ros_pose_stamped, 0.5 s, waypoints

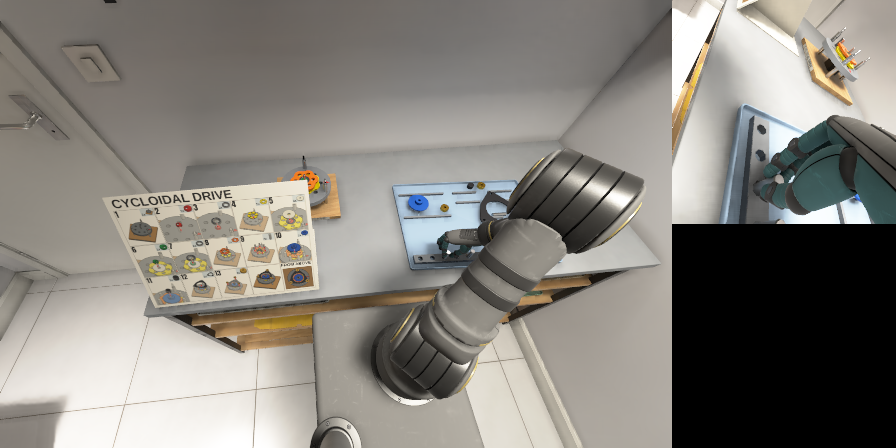R 308 -186 46, -1 0 -100, 56 83 0, 6, tips 13 29 105, 20 45 106, 5 49 105. Base. Head -6 57. Camera 9 151 690, 55 -6 -83, -10 -99 0
pose: {position: {x: 0.3083, y: -0.1863, z: 0.0457}, orientation: {x: -0.292, y: -0.956, z: 0.000, w: 0.003}}
gripper: {position: 0.0058}
thumb: {thumb_x: 0.0128, thumb_y: 0.0289, thumb_z: 0.1049}
index: {index_x: 0.0204, index_y: 0.0455, index_z: 0.1062}
middle: {middle_x: 0.0052, middle_y: 0.0493, middle_z: 0.1054}
base: {forward: 0.0000, left: 0.0000, turn_left: 0.000}
head: {pan: -0.103, tilt: 0.987}

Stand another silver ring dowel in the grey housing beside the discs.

pose: {position: {x: 0.3076, y: -0.1863, z: 0.0550}, orientation: {x: -0.292, y: -0.956, z: 0.000, w: 0.003}}
gripper: {position: 0.0000}
thumb: {thumb_x: 0.0138, thumb_y: 0.0399, thumb_z: 0.1019}
index: {index_x: 0.0194, index_y: 0.0435, index_z: 0.1041}
middle: {middle_x: 0.0052, middle_y: 0.0448, middle_z: 0.1040}
base: {forward: 0.0000, left: 0.0008, turn_left: 0.000}
